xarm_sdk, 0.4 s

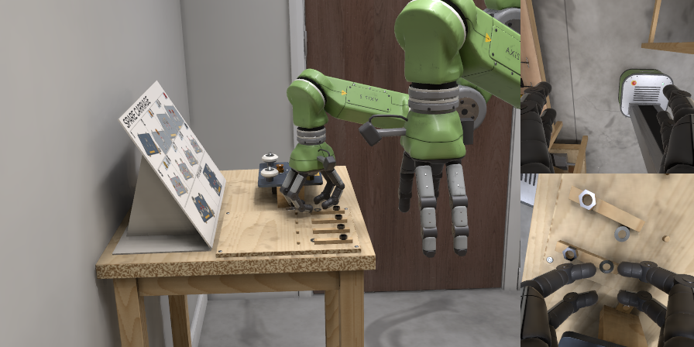R 503 -169 834, 0 0 -100, 91 41 0, 22, tips 18 -19 131, 18 19 130, -18 19 130, -18 -19 130. L 385 364 1009, 0 0 -100, 0 -100 0, 126, tips 18 74 147, 18 -74 147, -18 -74 147, -18 74 147. Base. Camera 584 1164 1336, 2 -95 -30, -100 -1 -5
right.set_servo_cartesian([502.7, -168.8, 834.4, -179.8, 0.2, 114.0])
right.set_gripper_position(145)
right.move_thumb(18.1, -18.8, 130.6)
right.move_index(18.4, 18.8, 130.5)
right.move_middle(-18.4, 18.8, 130.5)
right.move_ring(-18.4, -18.7, 130.4)
left.set_servo_cartesian([385.4, 363.9, 1009.1, -180.0, 0.1, 0.0])
left.set_gripper_position(850)
left.move_thumb(18.4, 74.0, 146.6)
left.move_index(18.4, -74.1, 146.5)
left.move_middle(-18.4, -74.1, 146.5)
left.move_ring(-18.4, 74.1, 146.5)
base.move(0.0, 0.0, 0.0)

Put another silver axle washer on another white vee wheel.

right.set_servo_cartesian([502.5, -168.4, 832.9, -179.9, 0.2, 114.0])
right.set_gripper_position(78)
right.move_thumb(18.1, -13.7, 130.4)
right.move_index(18.4, 13.7, 130.3)
right.move_middle(-18.4, 13.7, 130.4)
right.move_ring(-18.4, -13.7, 130.4)
left.set_servo_cartesian([385.4, 363.7, 1009.1, -179.9, 0.0, 0.0])
base.move(0.1, 0.0, 0.0)
